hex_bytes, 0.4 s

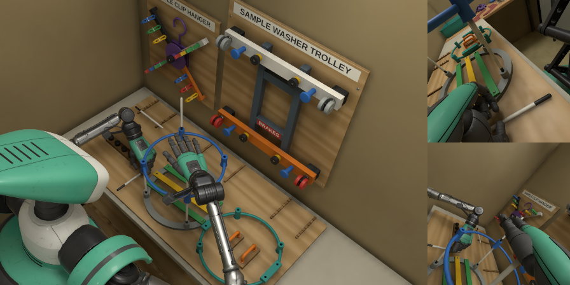R -33 1092 855, -14 89 44, -32 -46 83, 29, tips 55 104 75, 27 143 97, 4 153 102, -17 145 98, -40 122 85. L -197 1352 1050, -10 99 -11, -72 0 69, 7, tips 17 -31 106, 18 -63 107, 6 -43 74, -10 -40 66, -21 -39 59. Base. Camera 2204, 4 75 67, 100 -6 0

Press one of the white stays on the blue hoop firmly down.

7E68527508077C37E6B22800800800800800800800800800800800800800800800800800800800800800EB5800800800800800800800800800800800800800800800800800800
